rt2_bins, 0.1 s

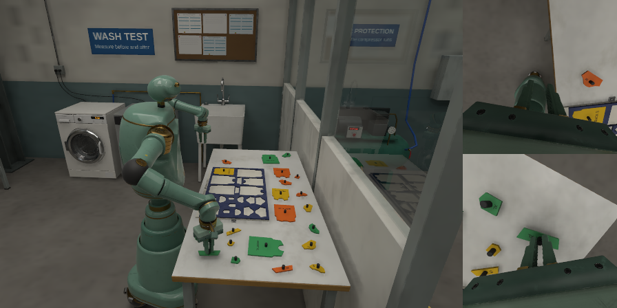R 241 -556 23, 1 0 -100, -91 -41 -1, 11. L 291 447 125, 0 1 -100, 82 -57 -1, 26. Base. Camera 175 -1469 827, 15 91 -39, 99 -16 1

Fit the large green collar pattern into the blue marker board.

0 130 133 137 128 128 124 255 128 128 128 128 128 128 194 128 128 128
